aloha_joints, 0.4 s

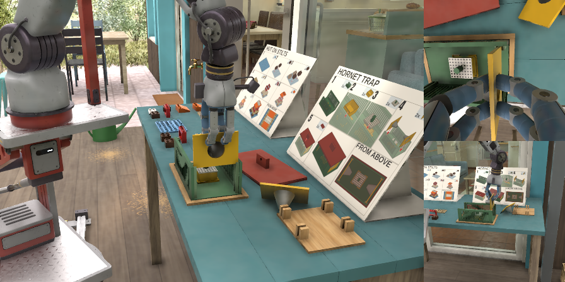R joints -22 35 104 9 47 42, 747 223 153, -14 7 -99, 89 -44 -16, 0, tips 19 -7 146, 18 7 146, -18 7 146, -18 -7 146. Torso joints 433. Base. Camera 1406 -369 466, -71 62 -34, 66 75 0
[-0.383, 0.604, 1.821, 0.161, 0.827, 0.724, 0.00, 0.019, -0.007, 0.146, 0.018, 0.007, 0.146, -0.018, 0.007, 0.146, -0.018, -0.007, 0.146, 0.433, 0.000, 0.000, 0.000]

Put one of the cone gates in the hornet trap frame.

[-0.382, 0.670, 1.832, 0.174, 0.752, 0.706, 0.00, 0.018, 0.030, 0.117, 0.018, -0.042, 0.100, -0.018, -0.041, 0.101, -0.018, 0.040, 0.101, 0.433, 0.000, 0.000, 0.000]
